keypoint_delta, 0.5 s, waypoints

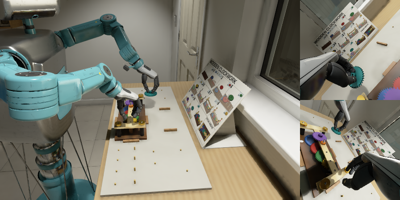R -88 430 712, 0 100 0, 87 0 49, 22, tips 15 28 124, 24 66 125, 7 65 125. L -3 437 973, 1 100 0, -100 1 6, 8, tips 15 -36 124, 24 -59 125, 6 -58 125. Base. Camera 564, 0 45 89, 100 1 0

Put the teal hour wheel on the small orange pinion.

R500501500497500498505499502t500500500i500501500m500500500 L419488427507500504489500492t503488496i499506498m500506497 B500500500
